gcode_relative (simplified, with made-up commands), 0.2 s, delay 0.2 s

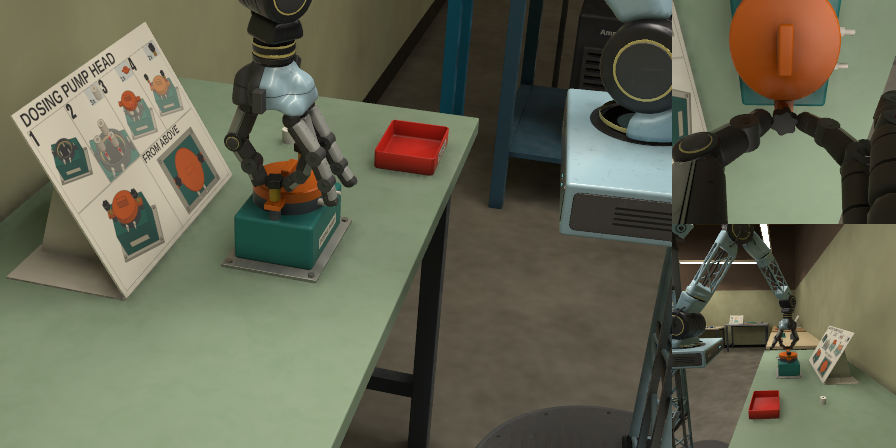R 584 188 153, -1 0 -100, -99 13 1, 23, tips 0 -24 176, 30 103 174, 0 22 178, -30 95 176. Camera 248 1566 856, 15 -86 -48, -98 -19 3

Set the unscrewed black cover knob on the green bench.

G91 G1 X0.0 Y0.1 Z0.0 A-0.1 B-0.2 C3.8 S8.1
M100 (middle) 0.0 1.0 0.0
